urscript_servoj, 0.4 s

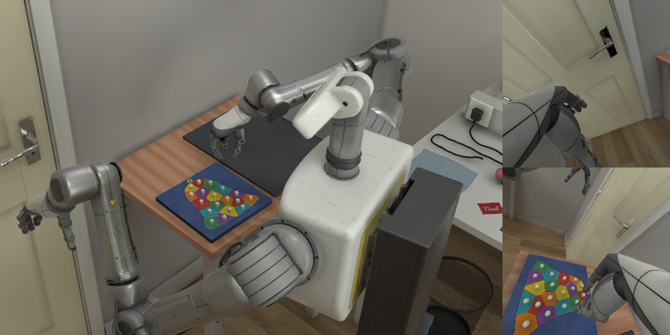R joints 31 87 -46 131 71 -41 11, 515 -322 141, 0 0 -100, 69 72 0, 9, tips 16 32 134, 16 69 135, 7 47 80, -11 43 71. L joints 37 12 -6 118 9 -115 20, 634 226 225, 0 0 -100, -100 0 0, 104, tips 9 10 133, 25 -112 135, 6 -113 135, -11 -113 131. Torso joints 740. Base. Camera -297 971 1341, 38 -68 -63, -86 -51 3
servoj([0.5335, 1.5183, -0.8106, 2.2950, 1.2450, -0.7106, 0.1848]) # right
rq_move(232) # right
set_thumb([0.016, 0.032, 0.134]) # right
set_index([0.016, 0.069, 0.135]) # right
set_middle([0.007, 0.047, 0.080]) # right
set_ring([-0.011, 0.043, 0.071]) # right
servoj([0.6506, 0.2016, -0.0984, 2.0508, 0.1513, -2.0151, 0.3467]) # left
rq_move(0) # left
set_thumb([0.009, 0.010, 0.133]) # left
set_index([0.025, -0.112, 0.135]) # left
set_middle([0.006, -0.113, 0.135]) # left
set_ring([-0.011, -0.113, 0.131]) # left
set_torso([0.740])
set_base([0.000, 0.000, 0.0000])

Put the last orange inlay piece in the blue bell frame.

servoj([0.5809, 1.5313, -0.8069, 2.1616, 1.4479, -0.7070, -0.0212]) # right
set_thumb([0.015, 0.033, 0.134]) # right
set_index([0.016, 0.070, 0.135]) # right
set_middle([0.006, 0.047, 0.081]) # right
servoj([0.6503, 0.2017, -0.0973, 2.0520, 0.1520, -2.0158, 0.3463]) # left
set_base([0.000, 0.000, -0.0004])
